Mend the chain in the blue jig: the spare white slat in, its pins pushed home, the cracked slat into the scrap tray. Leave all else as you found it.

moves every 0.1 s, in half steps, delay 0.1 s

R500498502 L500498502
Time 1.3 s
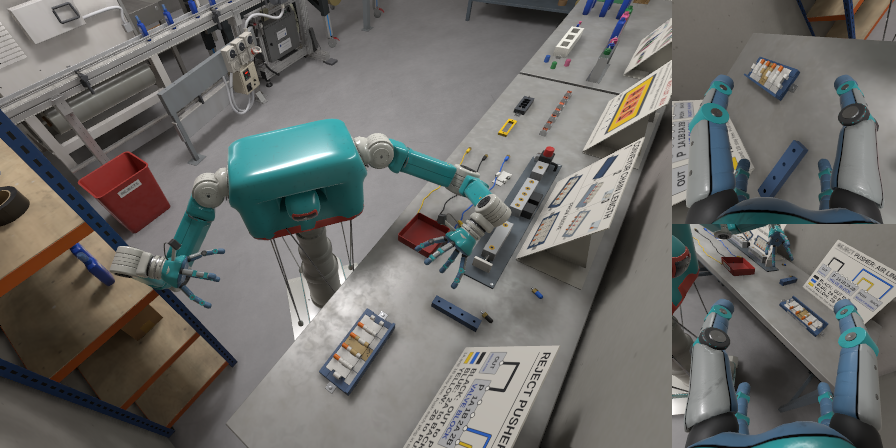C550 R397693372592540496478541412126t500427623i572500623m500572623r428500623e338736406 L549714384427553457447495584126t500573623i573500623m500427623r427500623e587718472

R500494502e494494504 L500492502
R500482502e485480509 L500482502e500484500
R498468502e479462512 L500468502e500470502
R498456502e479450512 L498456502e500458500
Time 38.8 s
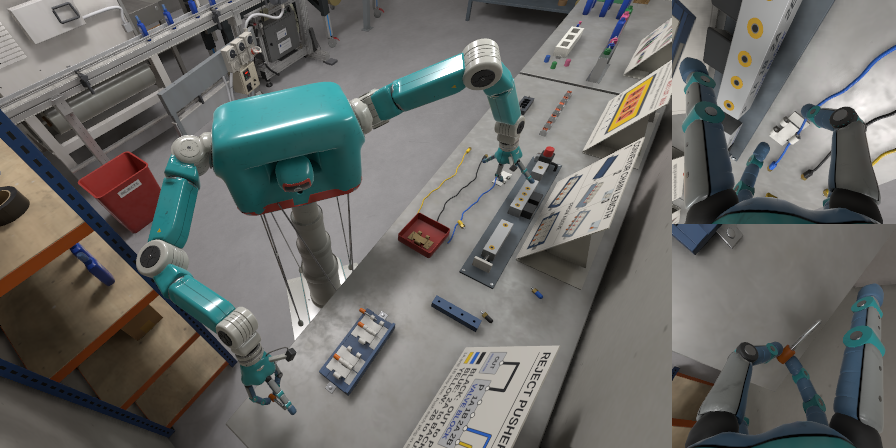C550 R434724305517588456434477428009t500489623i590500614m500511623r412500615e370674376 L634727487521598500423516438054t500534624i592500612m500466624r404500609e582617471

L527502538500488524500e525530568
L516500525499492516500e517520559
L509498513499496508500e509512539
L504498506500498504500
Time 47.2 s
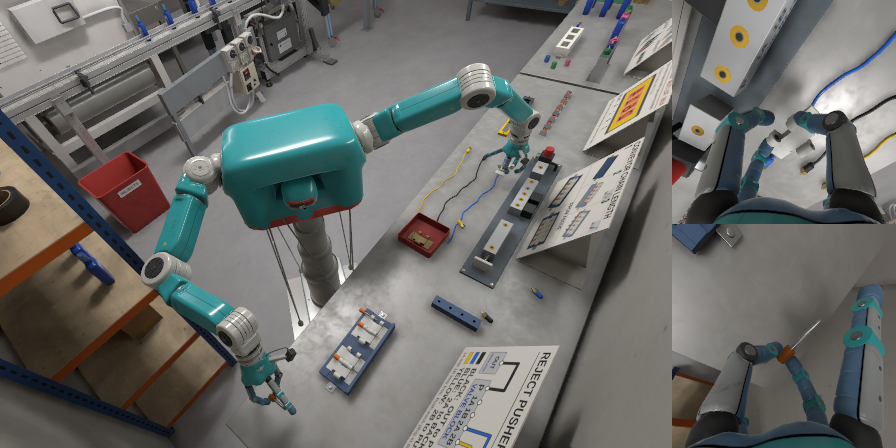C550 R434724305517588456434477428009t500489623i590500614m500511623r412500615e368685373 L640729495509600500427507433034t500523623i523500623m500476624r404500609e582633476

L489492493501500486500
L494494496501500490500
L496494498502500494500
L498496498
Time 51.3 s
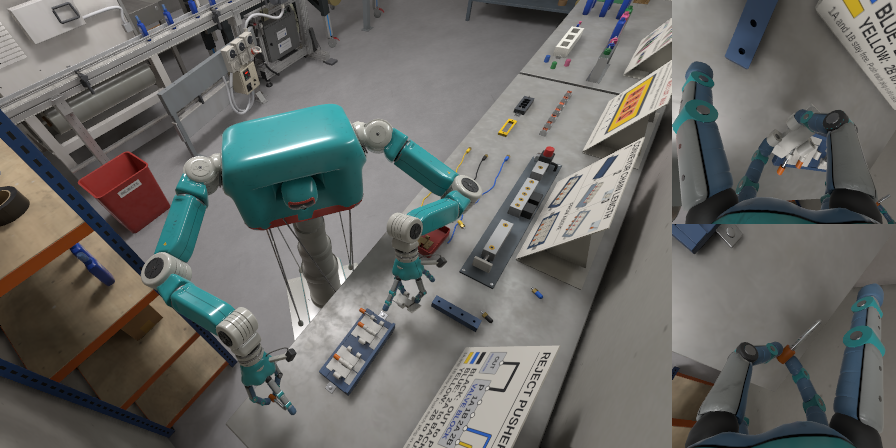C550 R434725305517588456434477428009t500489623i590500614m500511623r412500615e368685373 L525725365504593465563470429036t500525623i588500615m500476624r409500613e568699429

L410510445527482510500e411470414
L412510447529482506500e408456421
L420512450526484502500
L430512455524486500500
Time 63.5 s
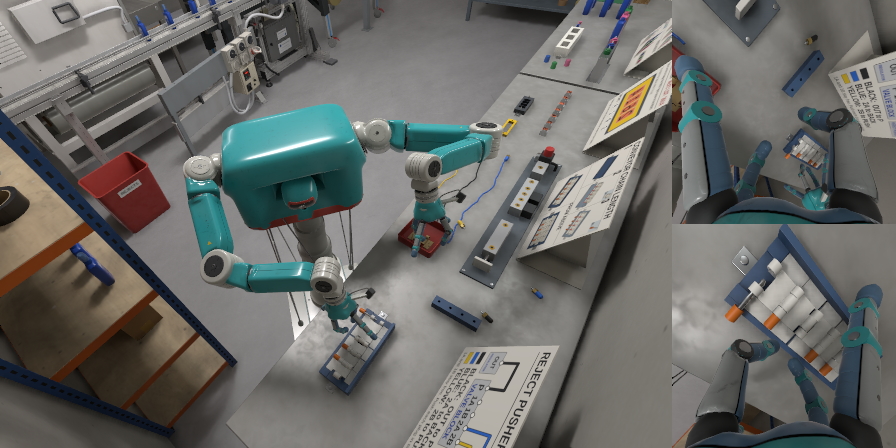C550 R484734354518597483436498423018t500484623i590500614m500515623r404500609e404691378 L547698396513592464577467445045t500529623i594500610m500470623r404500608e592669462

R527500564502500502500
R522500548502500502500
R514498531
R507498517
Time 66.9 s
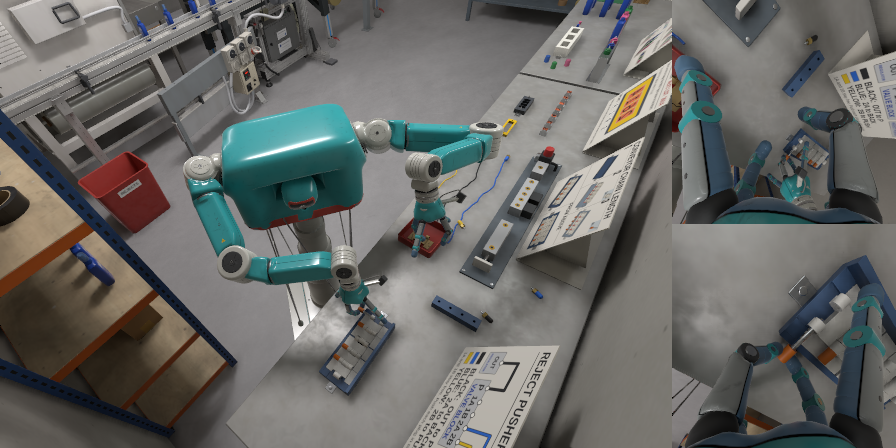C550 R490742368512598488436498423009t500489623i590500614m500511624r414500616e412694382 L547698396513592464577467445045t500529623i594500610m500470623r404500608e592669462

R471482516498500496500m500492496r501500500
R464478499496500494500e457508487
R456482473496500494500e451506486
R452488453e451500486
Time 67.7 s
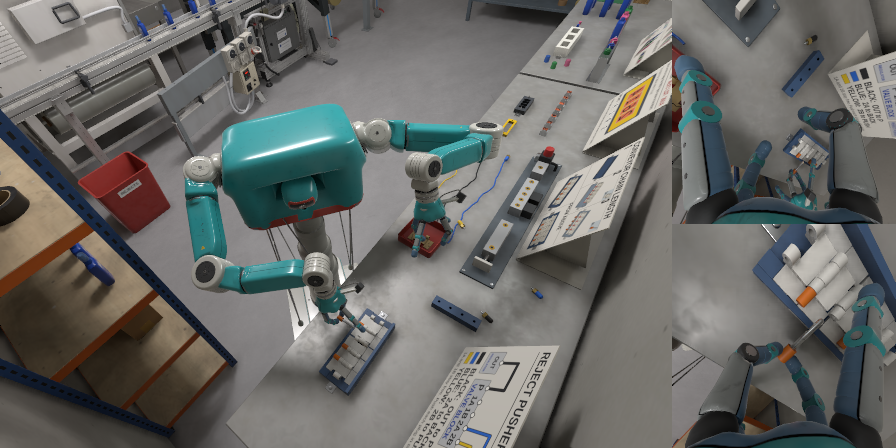C550 R475739359515598486436499423008t500489624i591500614m500511624r414500616e396695377 L547698396513592463577467445045t500529623i594500610m500470623r404500608e592668462

R503506490
R500502498500500502500 L498498502
hold
R500498502
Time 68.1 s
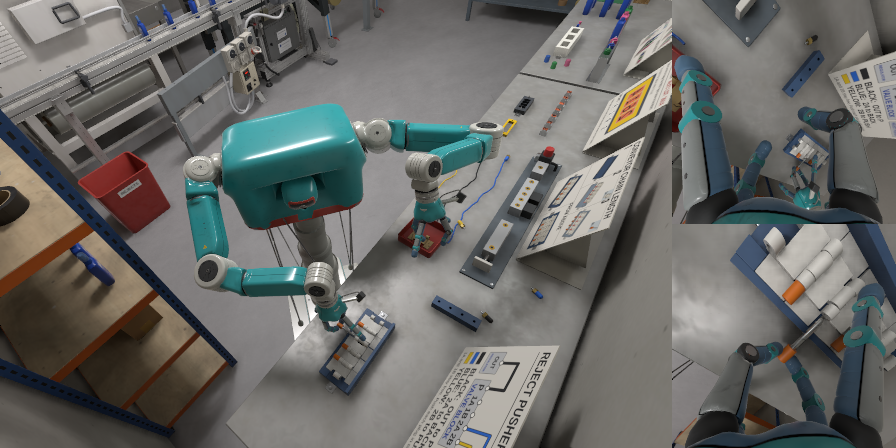C550 R475742355512598488436498423008t500489624i591500614m500511624r414500616e398694377 L547699396513592464577467445045t500529623i594500610m500470623r404500608e592668462

hold
hold
R502498498
R504498496
R506498496
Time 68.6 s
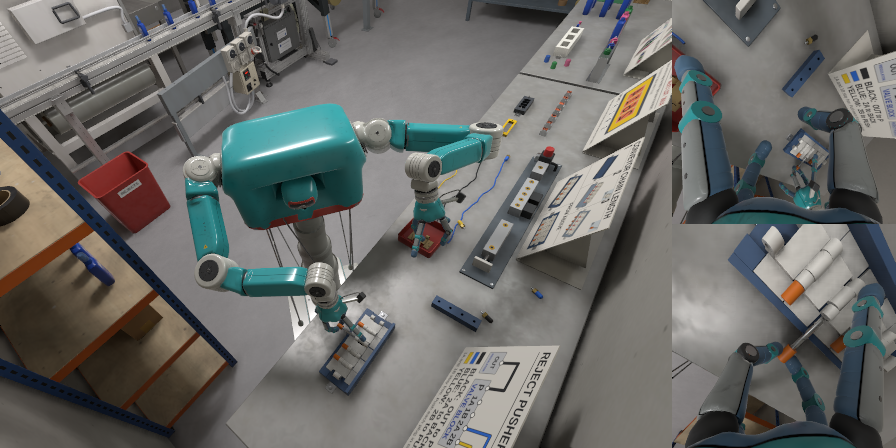C550 R475742355512598488436498423008t500489624i591500614m500511624r414500616e398694377 L547698396513592464577467445045t500529623i594500610m500470623r404500608e592668461

R506498496
R506496496
R506496496
hold
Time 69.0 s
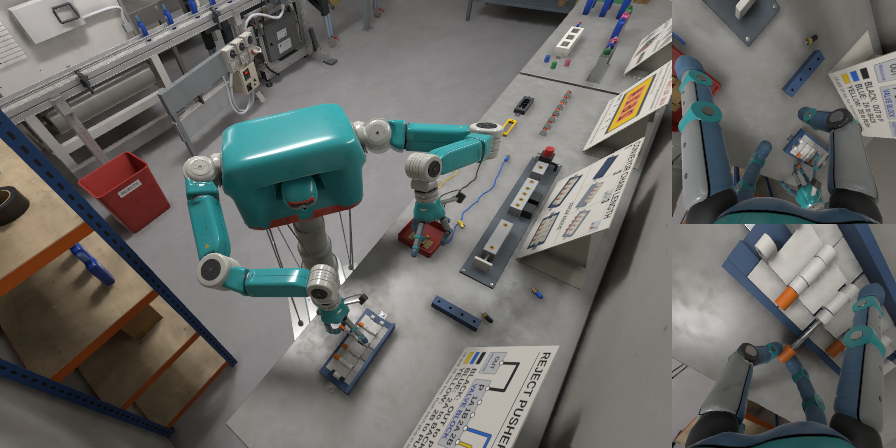C550 R476742354512599488436498423008t500489624i591500614m500511624r414500616e400694377 L547698396513592464577467445045t500529623i594500610m500470623r404500608e592668461

R502498500
hold
hold
hold
R502496498
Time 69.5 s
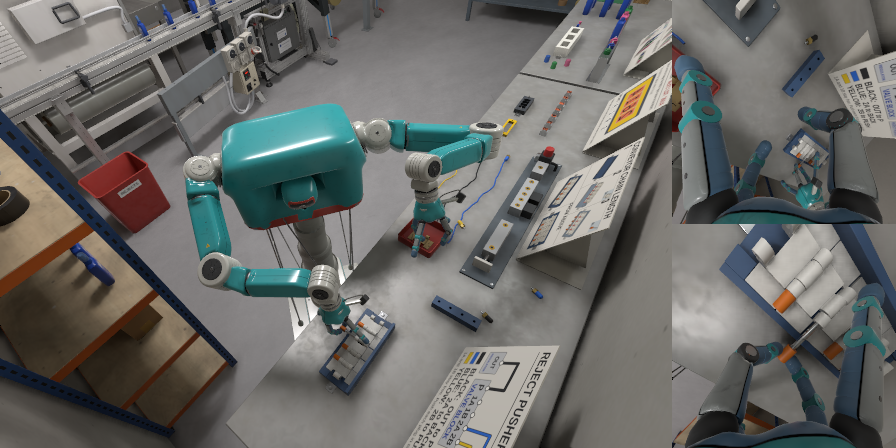C550 R477742353512599488436498423008t500489624i591500614m500511624r414500616e401694378 L547698396513592464577467445045t500529623i594500610m500470623r404500608e592668461

R506496496
R508496495
R508496495
R508496495
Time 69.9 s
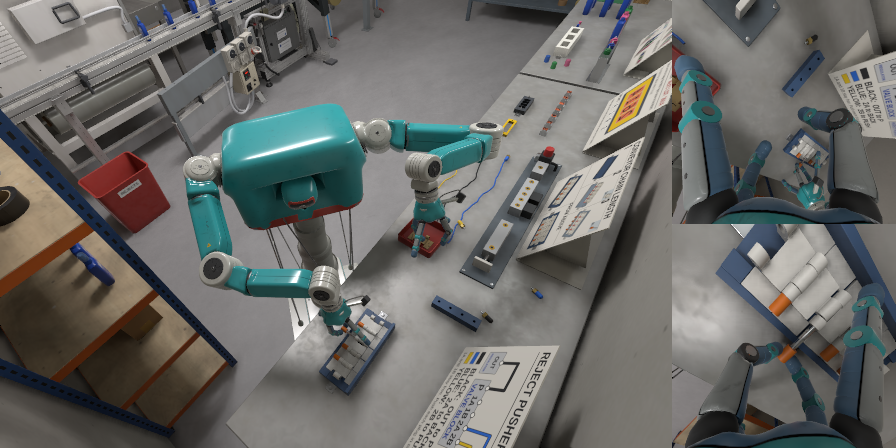C550 R478742352512599488436498423008t500489624i591500614m500511624r414500616e402693378 L547698396513592464577467445045t500529623i594500610m500470623r404500608e592668461

R508494495
R508494493
R508496493
R508496495
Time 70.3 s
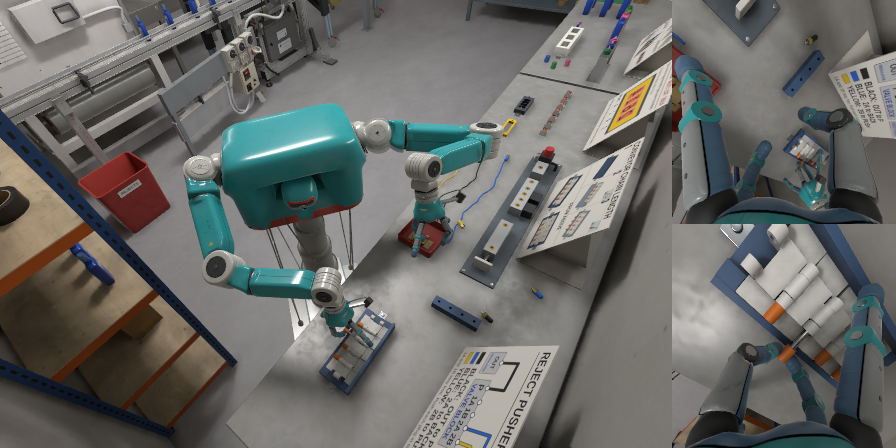C550 R480741351512599488436498423009t500489624i591500614m500511624r414500616e404692378 L547698396513592464577467445045t500529623i594500610m500470623r404500608e592668461

R508496495
R508498493
R508498493
R508498495
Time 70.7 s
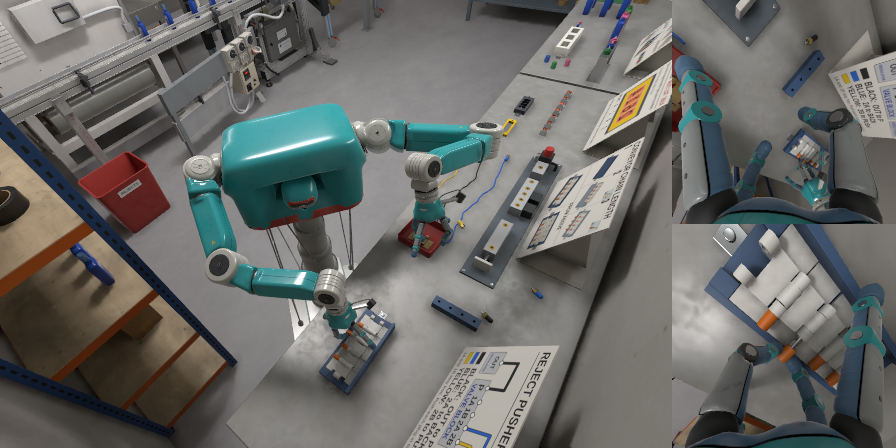C550 R481741349512599488436498423009t500489624i591500614m500511624r414500616e407691379 L547698396513592464577467445045t500529623i594500610m500470623r404500608e592668461

R508496495
R508496495
R508496493
R508498493
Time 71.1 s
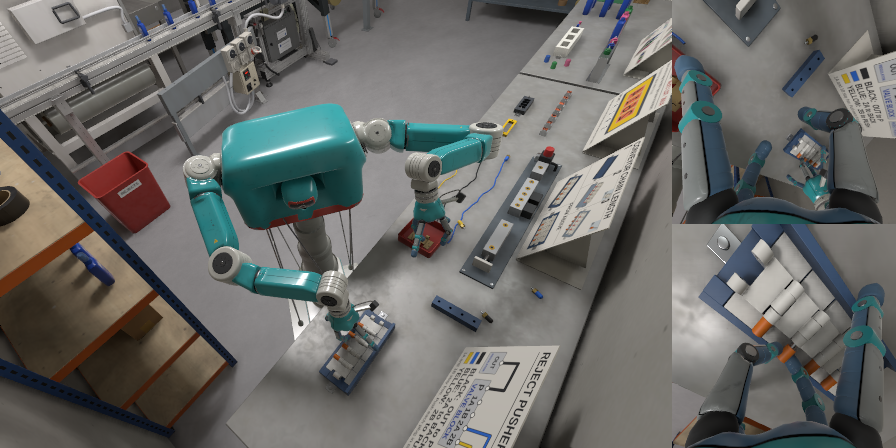C550 R483741348512599488436498423008t500489624i591500614m500511624r414500616e409690379 L547698396513592464577467445045t500529623i594500610m500470623r404500608e592668461

R508498495
R504498498
R502498500
hold
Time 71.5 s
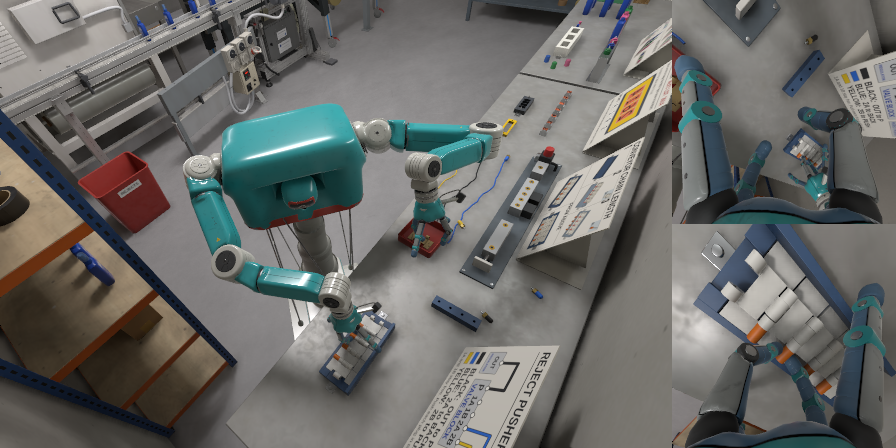C550 R484741347512599488436498423008t500489624i591500614m500511624r414500616e411689380 L547698396513592464577467445045t500529623i594500610m500470623r404500608e592668461

hold
Rt500503499m500496498
Rt500499500m500499500
R500496500t500498500m500502500
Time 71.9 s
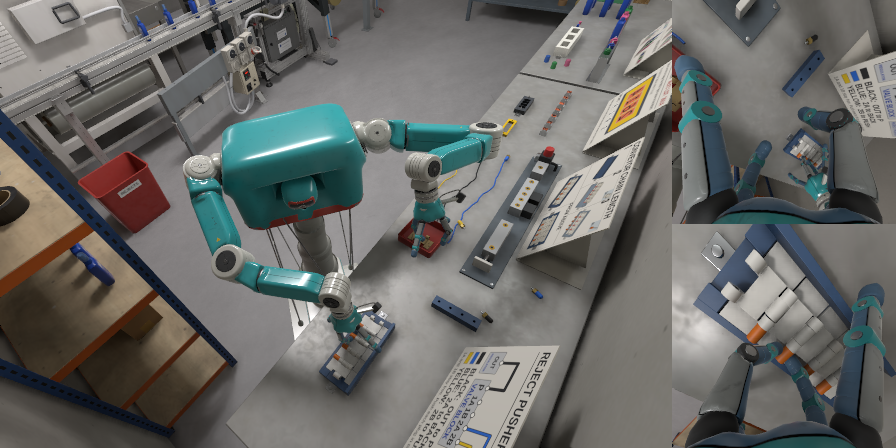C550 R484741347512598488436498423009t500489624i591500614m500511624r414500616e411689380 L547698396513592464577467445045t500529623i594500610m500470623r404500608e592668461

Rt500497500m500503500
Rt500496500m500504500
Rt500495500i502500499m500506500r497500498
Ri504500497r494500496
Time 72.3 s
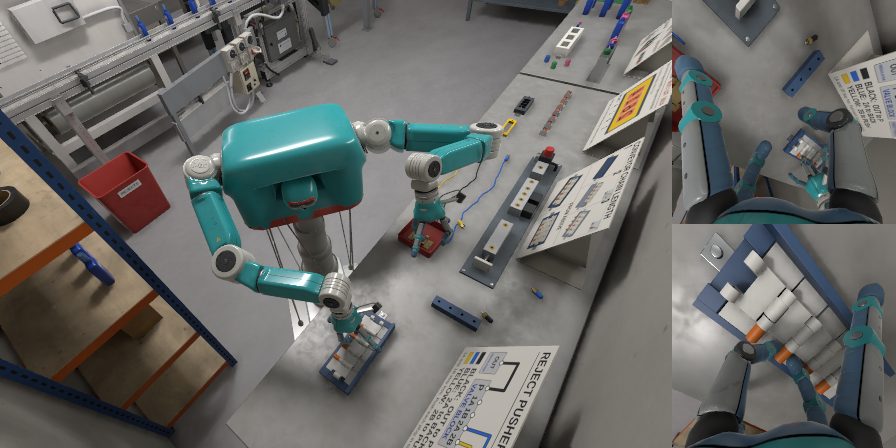C550 R485741347512598488436498423014t500486624i591500614m500513624r414500616e411689380 L547698396513592464577467445045t500529623i594500610m500470623r404500608e592669461

R500498502m500503499r493500495
Rr494500496
Ri503500497r495500496
R498488502r496500497
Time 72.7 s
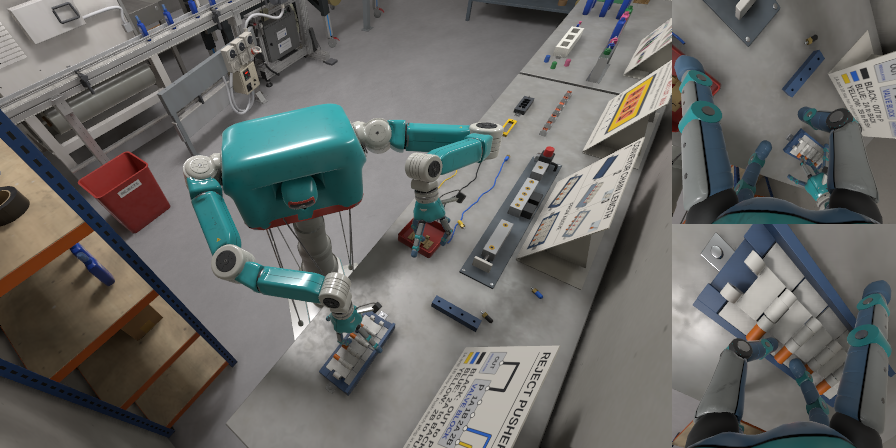C550 R485741347512598488436498423022t500482624i594500611m500518623r408500612e411689380 L547698396513592464577467445045t500529623i594500610m500470623r404500608e592668461

R494470502500500498500i502500498
R486452503496500494500t500500499
R474442506489500487500
R468446506487500485500
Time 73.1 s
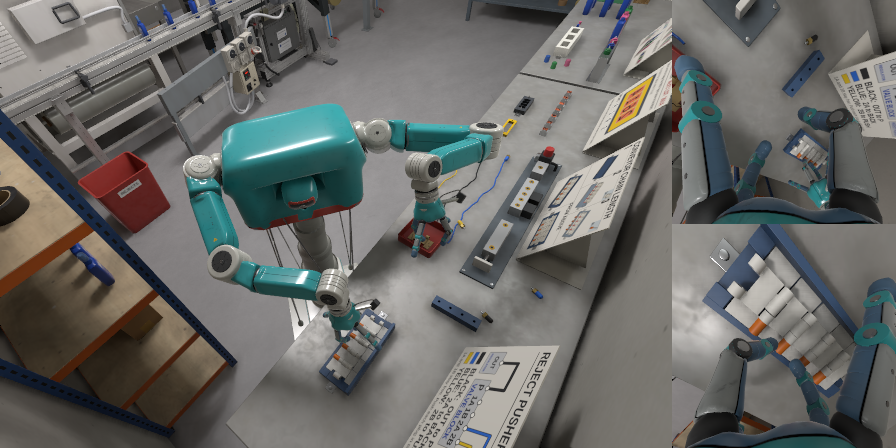C550 R483736347514598487436499423022t500482624i596500609m500518623r404500609e408688378 L547699396513592464577467445045t500529623i594500610m500470623r404500608e592668461

R474458506491500487500
R484472505493500492500
R492484503496500496500
R496492500
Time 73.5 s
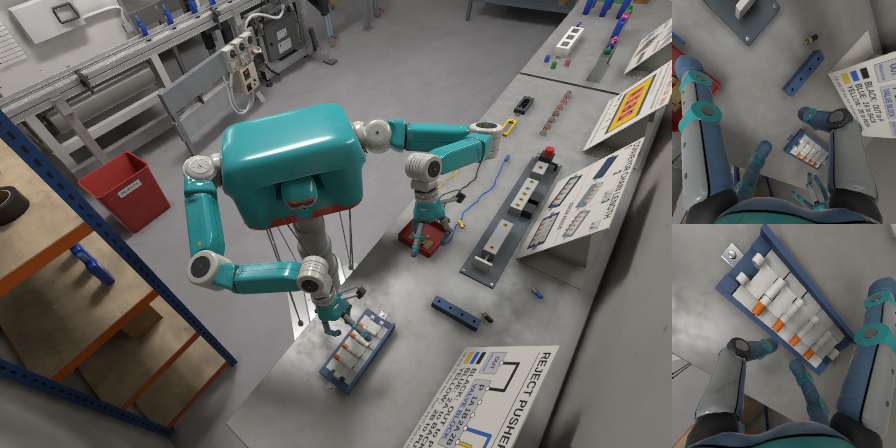C550 R478727348524595479436499423022t500482623i596500609m500518623r404500609e396687374 L547698396513592464577467445045t500529623i594500610m500470623r404500608e592668462

hold
R500496502
Re502508502
hold
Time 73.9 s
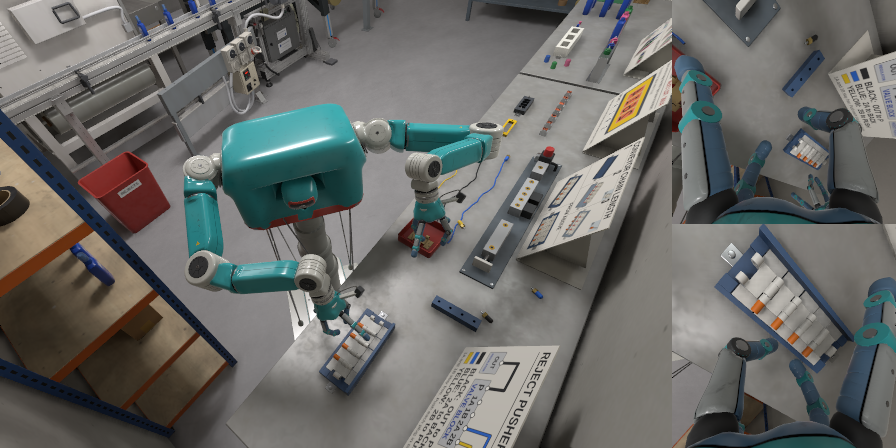C550 R478726347524595478436499423022t500482623i596500609m500518623r404500609e396687374 L547698396513592464577467445045t500529623i594500610m500470623r404500608e592668462

hold
hold
R478480496496500500500t500491500m500509500
R455462487492500501500t500486500m500514500
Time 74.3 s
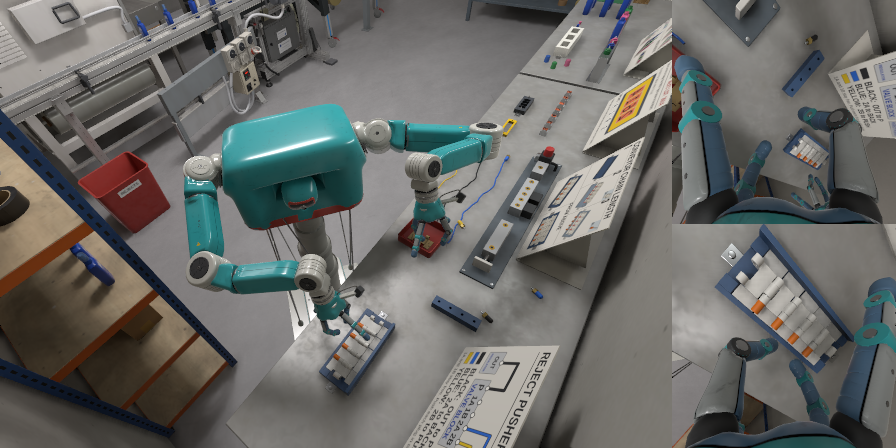C550 R478726347524595478436498423023t500482623i596500609m500518623r404500609e396688375 L547698396513592464577467445045t500529623i594500610m500470623r404500608e592669461

R434446477488502499500
R422436474486502499500
R416432474486502501500
R420434474486502501500
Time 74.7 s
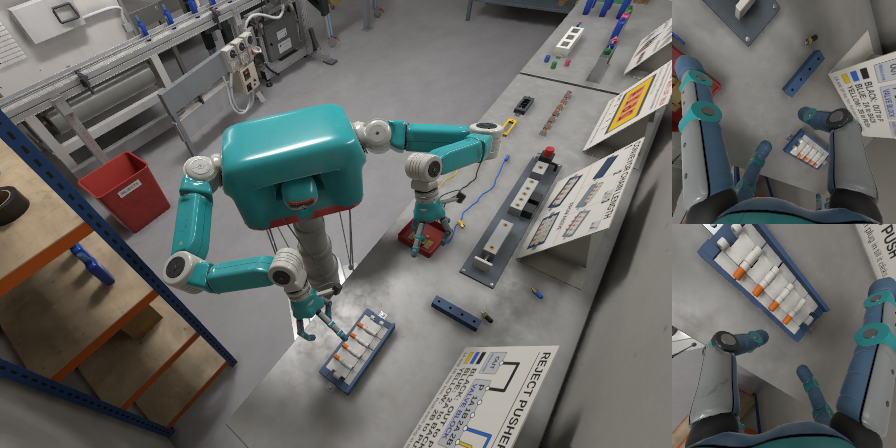C550 R463714342524592469435492424049t500468623i596500609m500531623r404500609e384683372 L547698396513592464577467445045t500529623i594500610m500470623r404500608e592669461

R436448479488502501500
R455462487492500501500
R475478494496500500500
R490488497
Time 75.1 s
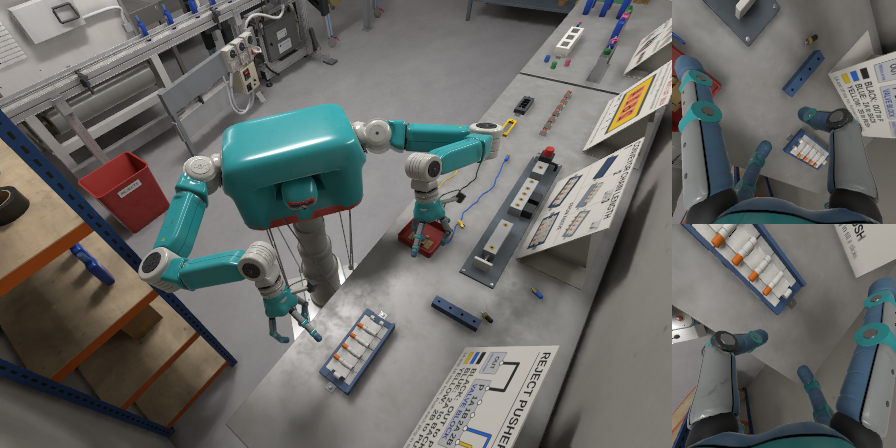C550 R450704337524589462435486426050t500468623i596500609m500532623r404500609e371678371 L547698396513592464577467445045t500529623i594500610m500470623r404500608e592669461

hold
hold
hold
hold
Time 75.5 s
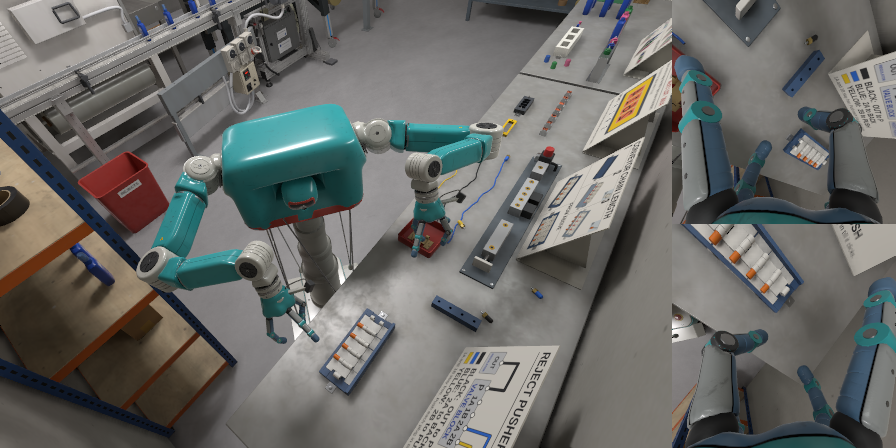C550 R450703337524589462435486426050t500468623i596500609m500532623r404500609e370677371 L547698396513592464577467445045t500529623i594500610m500470623r404500608e592669461

hold
hold
hold
hold
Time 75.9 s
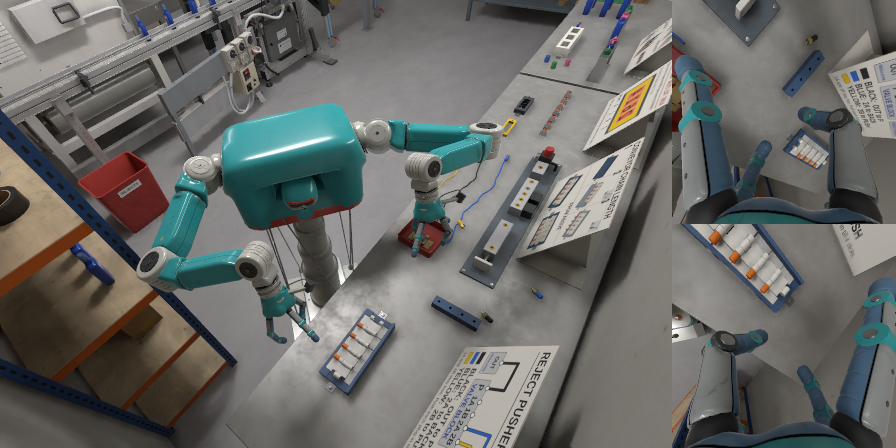C550 R450703337524589462435486426050t500468623i596500609m500532623r404500609e370677371 L547698396513592464577467445045t500529623i594500610m500470623r404500608e592669461

hold
hold
hold
hold
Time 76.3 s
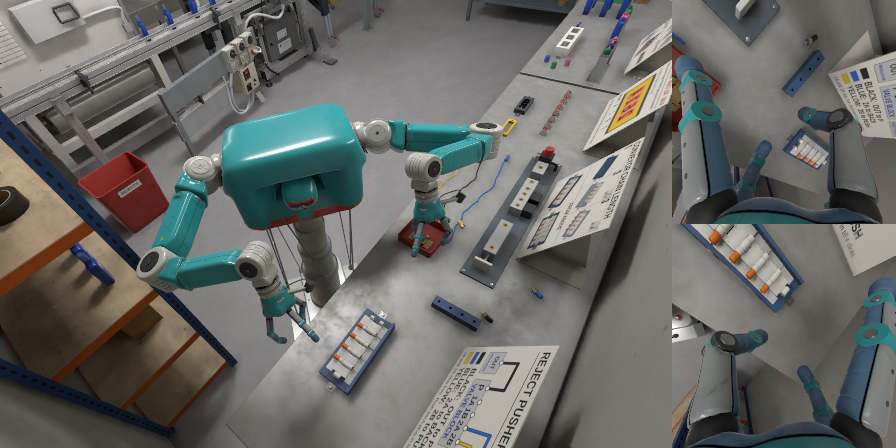C550 R450703337524589462435486426050t500468623i596500609m500532623r404500609e370677371 L547698396513592464577467445045t500529623i594500610m500470623r404500608e592669461

done
